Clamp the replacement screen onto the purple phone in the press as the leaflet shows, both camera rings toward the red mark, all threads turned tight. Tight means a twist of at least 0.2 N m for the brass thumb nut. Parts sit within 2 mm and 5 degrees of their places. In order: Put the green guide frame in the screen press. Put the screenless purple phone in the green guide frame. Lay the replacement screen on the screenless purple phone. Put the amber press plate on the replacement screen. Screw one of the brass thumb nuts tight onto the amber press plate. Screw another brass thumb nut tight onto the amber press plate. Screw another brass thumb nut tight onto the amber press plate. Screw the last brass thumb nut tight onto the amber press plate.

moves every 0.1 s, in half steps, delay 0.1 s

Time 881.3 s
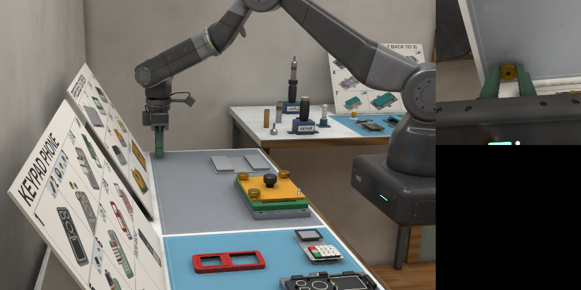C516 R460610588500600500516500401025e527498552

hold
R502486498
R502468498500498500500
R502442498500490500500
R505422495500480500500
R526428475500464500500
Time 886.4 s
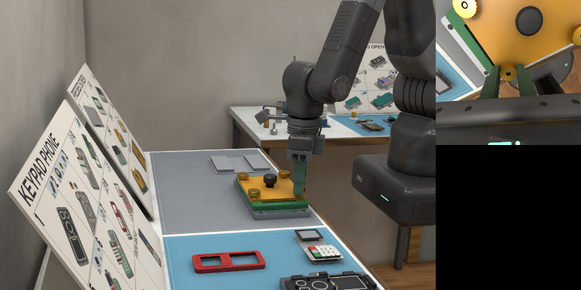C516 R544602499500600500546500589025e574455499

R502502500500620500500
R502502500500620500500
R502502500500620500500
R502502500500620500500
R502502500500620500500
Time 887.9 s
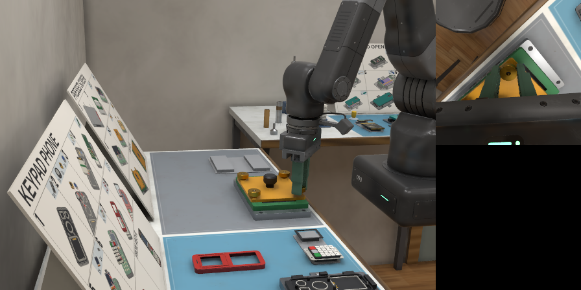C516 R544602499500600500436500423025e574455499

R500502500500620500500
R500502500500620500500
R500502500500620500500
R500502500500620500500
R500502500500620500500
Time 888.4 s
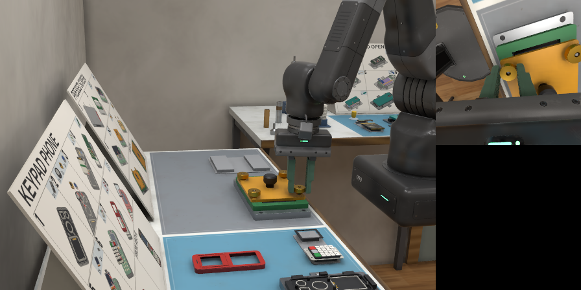C516 R544602499500600500403500525025e574456499

R500500500500610500500
R500500500500570500500
hold
R500500500500504500500
hold
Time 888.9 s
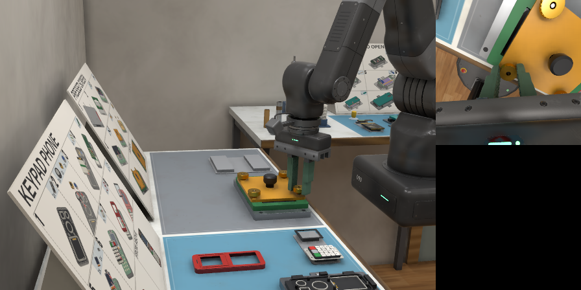C516 R544602499500600500429500571025e574456499

R500502500500500500510
R500502500500500500508
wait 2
R502500502500492500500
R502498502500450500500
R502496502500406500500
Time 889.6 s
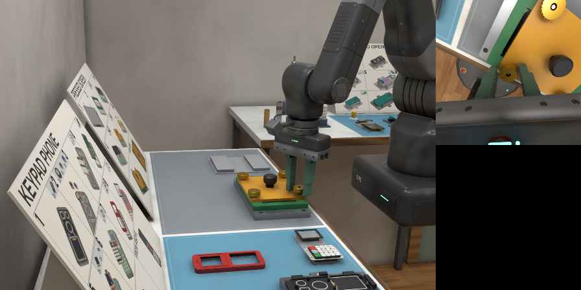C516 R544602499500600500424500565033e574456498

R502498500500386500500
R502500500500382500500
R502500500500382500500
R500498502500382500500
R500498502500382500500
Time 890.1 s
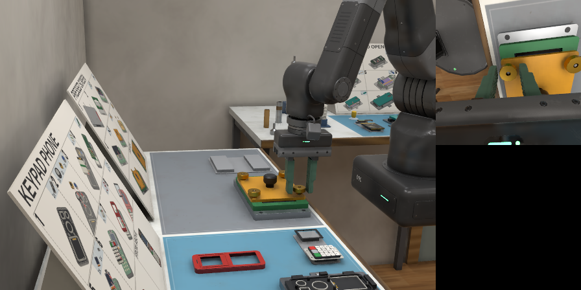C516 R544602499500600501407500464033e574456499

R502500500500382500500
R502500500500382500500
R500500500500382498500
R500498500500382498500
R502498502500382500500
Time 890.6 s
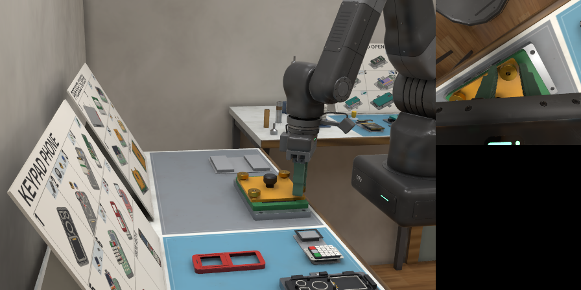C516 R544602499500600500492500400033e574456499

R502500502500382500500
R502500500500382500500
R500500500500382500500
R502498500500382500500
R502498502500382500500
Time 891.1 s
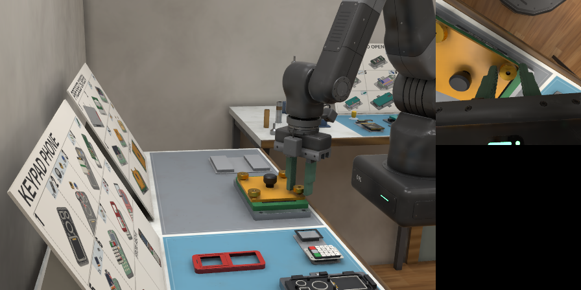C516 R544602499500600500586500449033e574456499

R500500502500382500500
R500500500500382500500
R502500500500382500500
R502500500500382500500
R500500502500384500500
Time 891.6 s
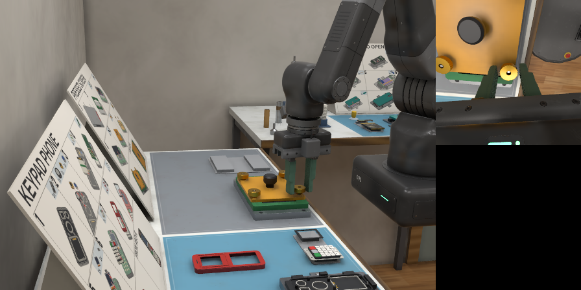C516 R544602499500600500583499556033e574456498

R500498502500382500500
R502498500500382500500
R502500500500382500500
R502500500500390500484
R500498502498432500500
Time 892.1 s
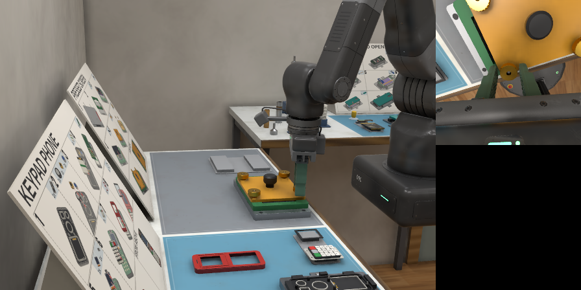C516 R544602499500600501487499599033e574456498

R500498502498476500500
hold
R502500500500510500490
R502500500500552500490
R502500500500594500490
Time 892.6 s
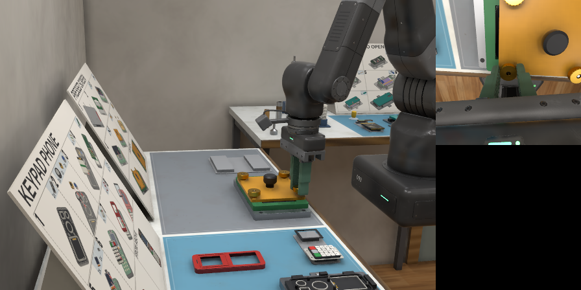C516 R544602499500600500475500597025e574455499

R502500500500614500500
R502500500500618500500
R502500500500618500500
R502500500500618500500
R502500500500618500500
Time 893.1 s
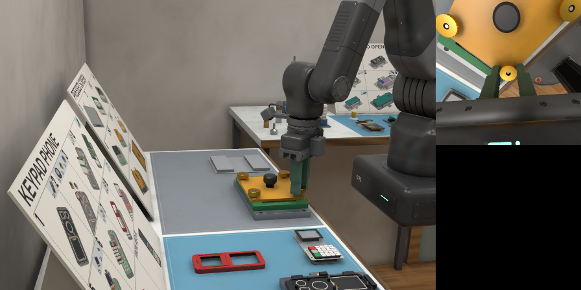C516 R544602499500600500573500568025e574455499

R500500500500618500500
R500500500500618500500
R500500500500618500500
R500500500500618500500
R500500500500618500500
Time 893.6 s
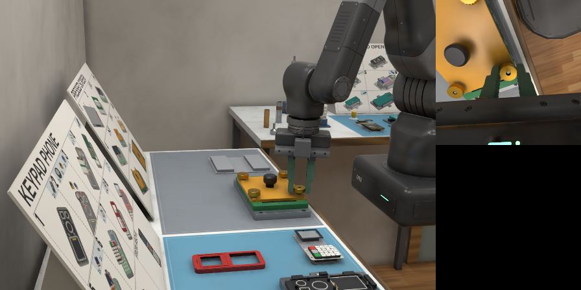C516 R544602499500600500593500464025e574456499

R500500500500618500500
R500500500500618500500
R500500500500618500500
R500500500500618500500
R500500500500618500500
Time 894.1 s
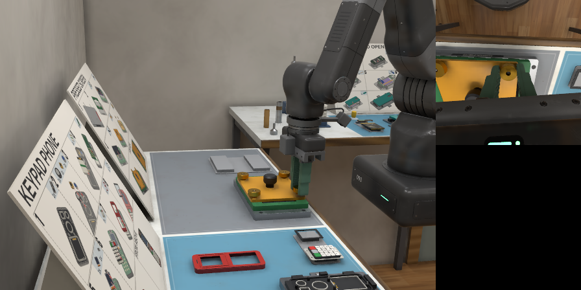C516 R544602499500600501508500400025e574456498

R500500500500618500500
R500500500500618502500
R500500500500618502500
R500500500500618500500
R500500500500618500500
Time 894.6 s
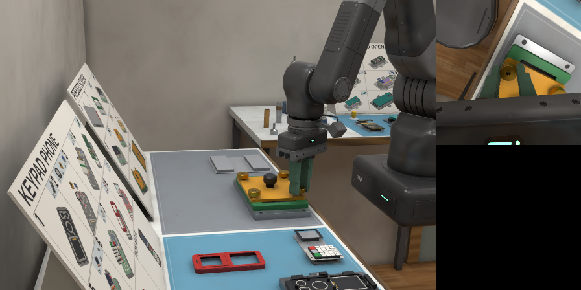C516 R544602499500600501414500450025e574456498

R500500502500618500500
R500500502500618500500
R500500500500618502500
R500500500500610502500
R500500500500568500500
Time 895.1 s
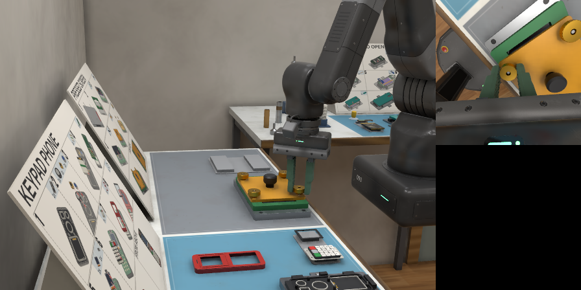C516 R544602499500600500417500555025e574456498

R502500500500524500500
hold
hold
R502500500500500502510
R502500500500500502508
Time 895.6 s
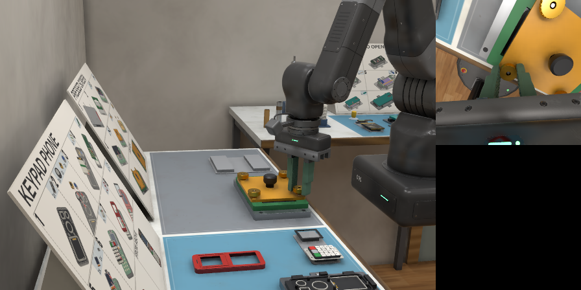C516 R544602499500600500430500571025e574456498

hold
hold
hold
R500500502
R500500502500492500500
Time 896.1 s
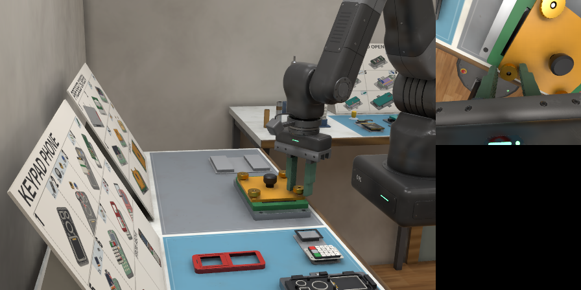C516 R544602499500600500430500571033e574456498

R500500502500450500500
R502500500500406500500
R502498500500386500500
R502498500500382500500
R500500502500382500500
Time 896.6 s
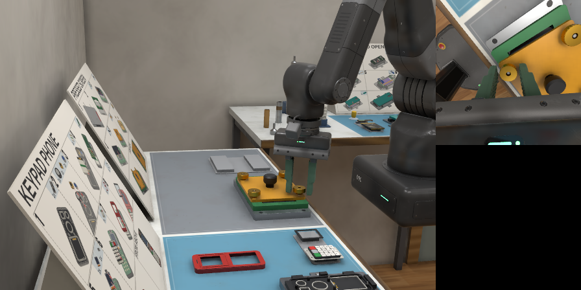C516 R544602499500600500400500508033e574456498

R500500502500382500500
R502500500500382500500
R502498500500382500500
R502498500502382500500
R500500500502382500500
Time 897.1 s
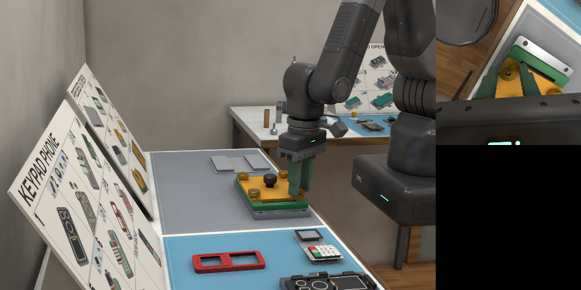C516 R544602499500600500449500414033e574456498

R500500500500382500500
R500500502500382498500
R502498502500382500500
R502498500500382500500
R502500500500382500500
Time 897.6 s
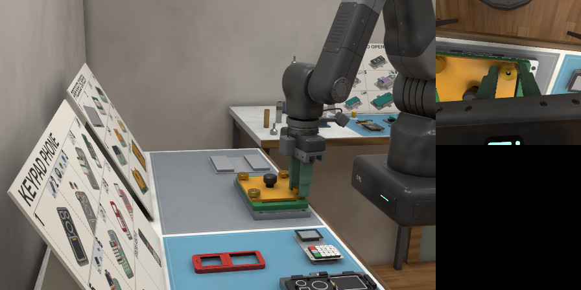C516 R544602499500600500556500417033e574456498

R500500500500382500500
R500500502500382500500
R502498502500382500500
R502498502500382500500
R502500500500382500500
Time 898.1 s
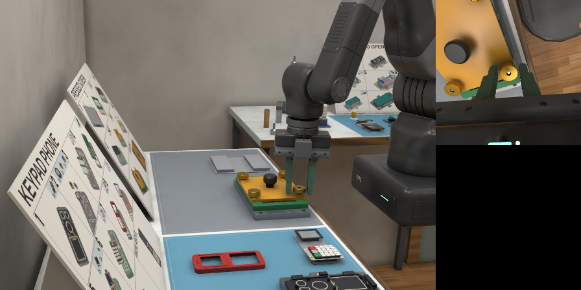C516 R544602499500600500599500514033e574456499

R500500500500382500500
R500500500500382502500
R502498502500382502500
R502498502500382500500
R502500500500382500500
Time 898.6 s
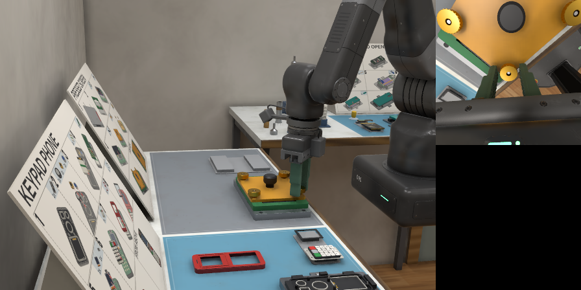C516 R544602499500600500530500595033e574456499

R500500500500392500484
R500500500500432500500
R500498500500476500500
hold
R502500502
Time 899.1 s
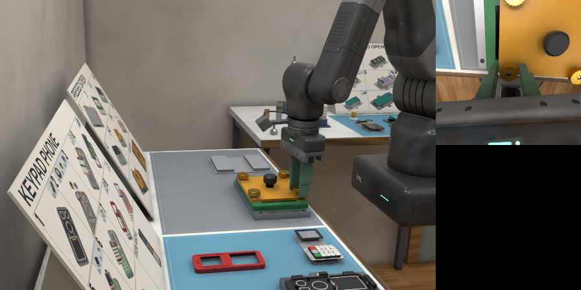C516 R544602499500600500467500595026e574456498

hold
R502500500500508500490
R502500500500550500490
R502500500500594500500
R502500500500614500500
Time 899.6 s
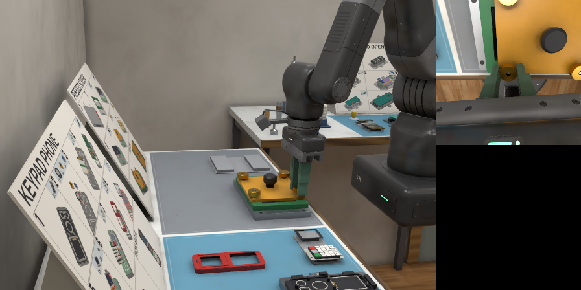C516 R544602499500600500493500600024e574456498

R502500500500620500500
R502500500500620500500
R502500500500618500500
R502500500500620500500
R502500500500620500500
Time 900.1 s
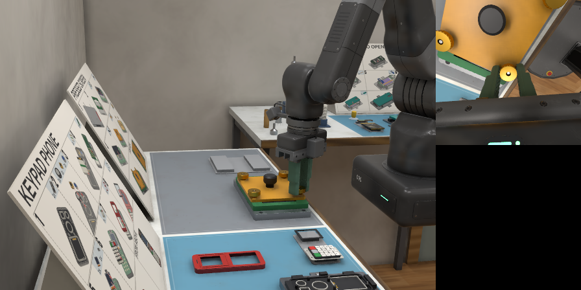C516 R544602499500600500586500551024e574456499

R502500498500618500500
R500500498500618500500
R500500498500618500500
R500500498500618502500
R500500500500618502500
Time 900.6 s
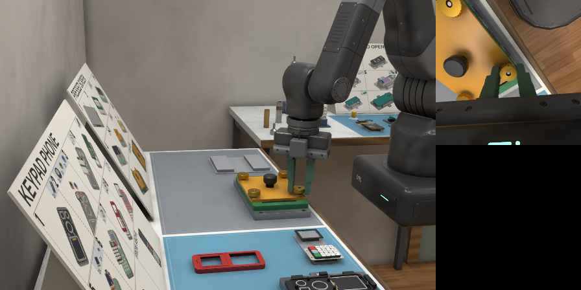C516 R544602499500600500583500444024e574456498

R500500500500618500500
R500500500500618500500
R500500500500618500500
R500500500500618502500
R500500500500618502500
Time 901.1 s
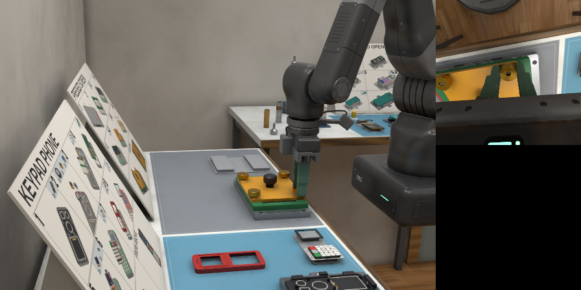C516 R545602499500600500485500401024e574456498

R500500500500618500500
R500500502500618500500
R500500502500618500500
R500500502500618500500
R500500502500618502500
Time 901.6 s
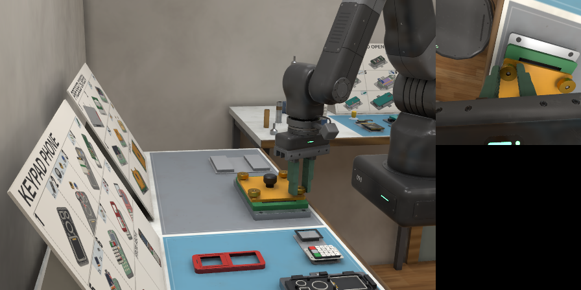C516 R544602499500600500405500470024e574456498

R500500502500618502500
R500500502500618500500
R502500502500610500500
R502500502500568500500
R502500502500524500500
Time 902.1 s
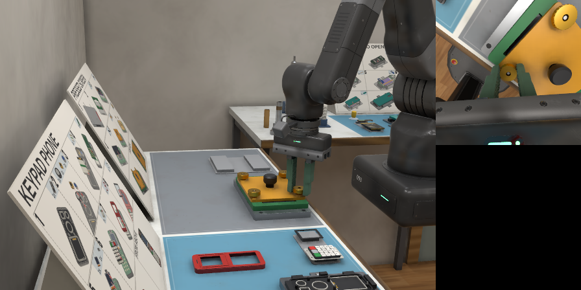C516 R544602499500600500426500568024e574456498

hold
hold
R502500502500500500510
R502500502500500500508
hold
hold
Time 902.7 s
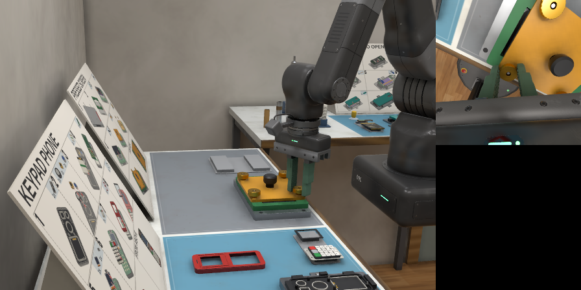C516 R544602499500600500429500571034e574456498

R500500500500492502500
R500500500500450502500
R502500500500406500500
R502500500500386500500
R500498500500382500500
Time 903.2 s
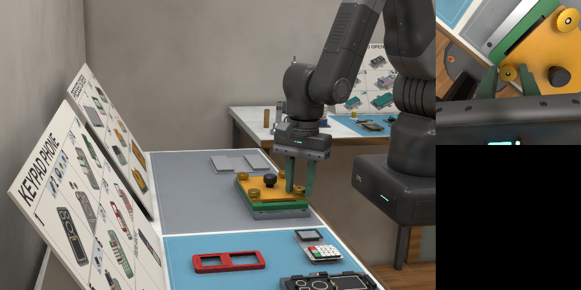C516 R544603499500600500405500530032e574456498

R500498502500382500500
R502500502500382500500
R502500500500382500500
R502498500500382500500
R500498500500382500500
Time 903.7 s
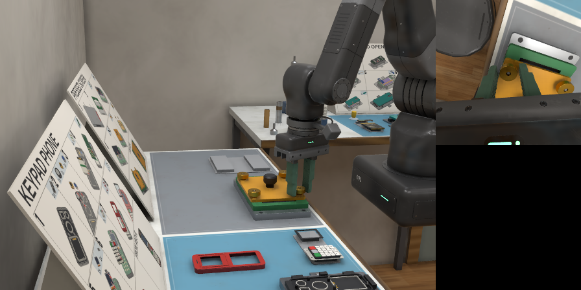C516 R544602499500600500431500427032e574456498

R500500502500382500500
R502500500502382500500
R502500500502382500500
R502500500500382500500
R500498502500382500500
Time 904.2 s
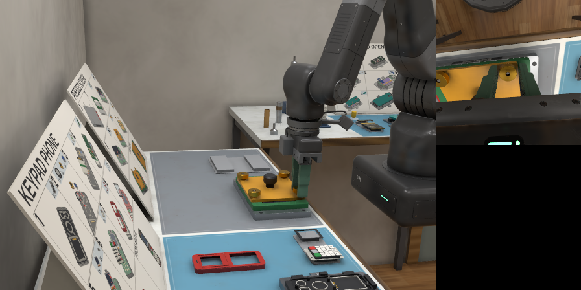C516 R544603499500600501536501407032e574456498

R500498502500382500500
R502500500500382500500
R502500500500382500500
R502498502500382500500
R500498502500382500500
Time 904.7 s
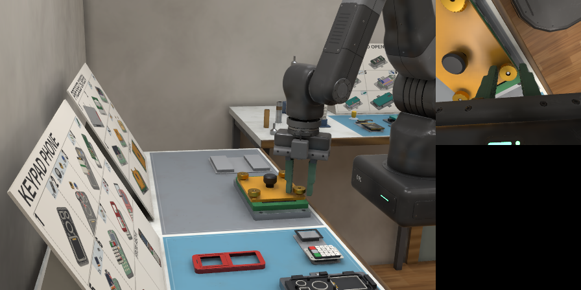C516 R544602499500600500600500492032e574456498

R500500500500382500500
R500500500500382500500
R502500500500382500500
R502500502500382500500
R502498502500382500500
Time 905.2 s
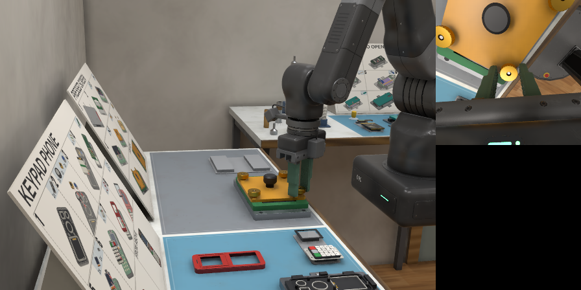C516 R544603499500600500551500586032e573456498

R500498500500384500500
R500500500500392502484
R502500500500432500500
R502498502500476500500
hold
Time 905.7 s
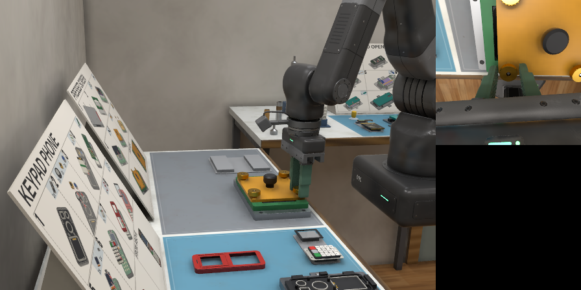C516 R544602499500600501468499595032e574456498

hold
R502500500500500500500
R502500500500508500490
R502500500500550500490
R502500500500594500500
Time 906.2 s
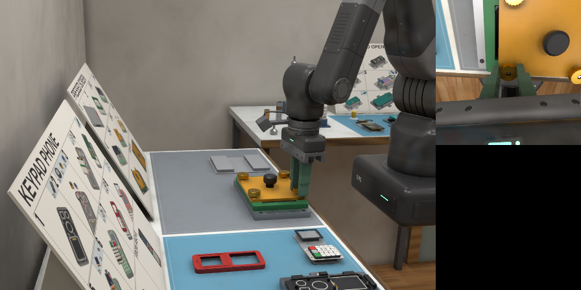C516 R544602499500600500475500597025e574456498

R502500500500614500500
R502500500500618500500
R502500500500618500500
R502500500500618500500
R500500500500618500500
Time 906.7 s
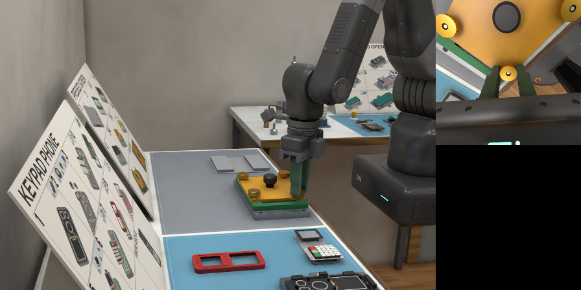C516 R544602499500600501573499568025e574456498

R500500500500618502500
R500500500500618502500
R500500500500618500500
R500500500500618500500
R500500500500618502500
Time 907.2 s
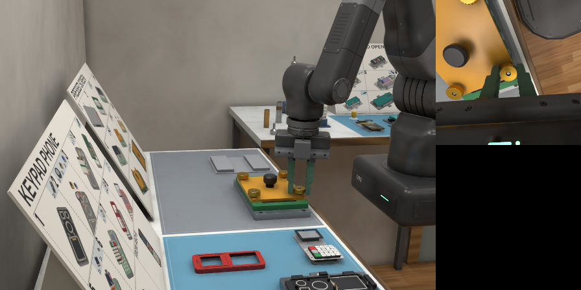C516 R544602499500600501593500464025e574456498

R500500500500618502500
R500500500500618502500
R500500500500618500500
R500500500500618500500
R500500500500618502500
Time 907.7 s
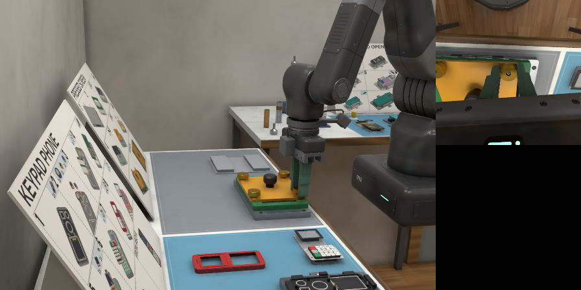C516 R544603499500600500508500400025e574456498

R500500500500618502500
R500500500500618500500
R500500500500618500500
R500500500500618500500
R500500500500618500500
